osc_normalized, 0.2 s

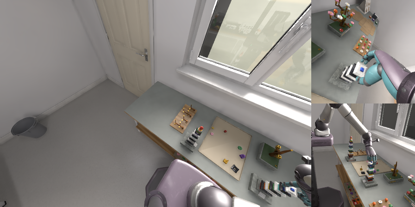R 408 -399 220, 0 0 -100, -1 -100 0, 52, tips 15 13 125, 24 80 125, 7 80 125, -10 40 65, -21 40 58. Base. Camera 0 196 932, 48 37 -80, 61 -79 0

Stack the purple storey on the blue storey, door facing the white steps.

[-0.002, -0.003, 0.068, 0.000, 0.000, 0.000, 0.04, 0.001, 0.031, 0.000, 0.000, -0.031, 0.000, 0.000, -0.032, 0.000, 0.000, 0.000, 0.000, -0.004, 0.000, 0.007, 0.000, 0.000, 0.000]
